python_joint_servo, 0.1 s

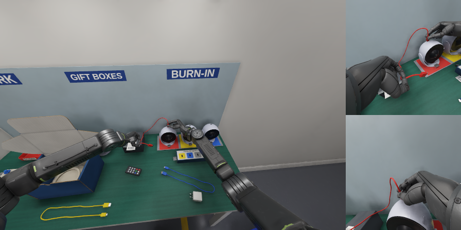R joints 35 10 -27 59 102 -25 -13, 673 -22 944, 20 93 -32, 96 -13 23, 0, tips 16 36 102, 22 48 106, 6 46 107, -9 36 47, -18 35 43. L joints 57 52 -73 108 45 -50 70, 544 145 944, 0 -38 -93, -100 -1 0, 0, tips 15 -32 91, 16 -43 92, 5 -38 54, -8 -35 48, -18 -35 44. Torso joints 780. Base. Camera 138 -6 1462, 78 -6 -63, -8 -100 0
right.servo_j([0.603, 0.175, -0.467, 1.035, 1.775, -0.435, -0.232])
right.gripper.move(0.000)
right.move_thumb(0.016, 0.036, 0.102)
right.move_index(0.022, 0.048, 0.106)
right.move_middle(0.006, 0.046, 0.107)
right.move_ring(-0.009, 0.036, 0.047)
right.move_little(-0.018, 0.035, 0.043)
left.servo_j([0.987, 0.915, -1.270, 1.883, 0.778, -0.874, 1.224])
left.gripper.move(0.000)
left.move_thumb(0.015, -0.032, 0.091)
left.move_index(0.016, -0.043, 0.092)
left.move_middle(0.005, -0.038, 0.054)
left.move_ring(-0.008, -0.035, 0.048)
left.move_little(-0.018, -0.035, 0.044)
torso.move(0.780)
base.move(0.000, 0.000, 0.000)

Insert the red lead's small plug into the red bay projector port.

right.servo_j([0.602, 0.171, -0.465, 1.018, 1.779, -0.444, -0.243])
right.move_thumb(0.022, 0.078, 0.064)
right.move_index(0.013, 0.017, 0.087)
right.move_middle(0.002, 0.016, 0.084)
right.move_ring(-0.008, 0.036, 0.047)
right.move_little(-0.018, 0.036, 0.043)
left.servo_j([0.989, 0.913, -1.270, 1.880, 0.781, -0.874, 1.221])
left.move_thumb(0.016, -0.037, 0.088)
left.move_index(0.017, -0.039, 0.089)
left.move_ring(-0.008, -0.034, 0.049)
left.move_little(-0.018, -0.034, 0.044)
